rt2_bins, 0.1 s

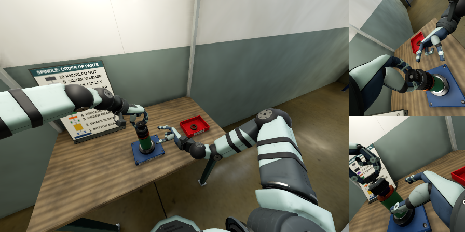R 494 -39 143, 27 95 -17, 96 -27 -2, 77, tips 12 -7 104, 19 81 107, 5 85 105, -8 34 55. L 519 33 218, -2 -1 -100, -55 83 0, 32, tips 14 -13 104, 20 -58 105, 5 -57 105, -8 -37 47. Base. Camera 133 -21 603, 70 -19 -69, -26 -97 0

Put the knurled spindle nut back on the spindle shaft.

0 128 128 128 128 128 128 12 128 128 128 128 128 128 128 128 128 128 128 128 128 128 128 129 128 120 198 128 141 132 128 123 130 128 123 130 128 128 128 128 128 128
